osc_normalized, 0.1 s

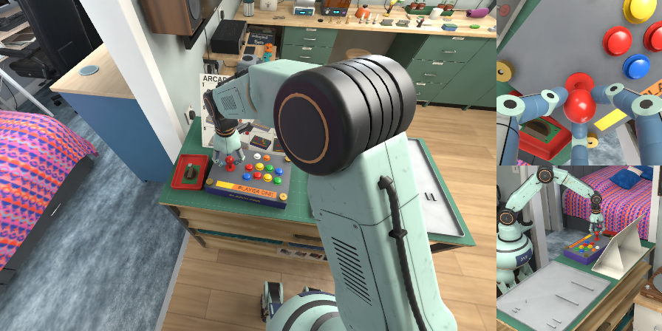R 438 342 109, 0 1 -100, -98 -21 0, 28, tips 0 -22 146, 20 10 146, -19 11 146. Base. Camera 43 220 673, 56 7 -83, 13 -99 0

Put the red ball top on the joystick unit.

[-0.001, 0.002, 0.000, 0.000, 0.007, -0.353, 0.81, 0.000, 0.000, 0.000, 0.000, 0.000, 0.000, -0.002, -0.007, -0.002, 0.000, 0.000, 0.000]
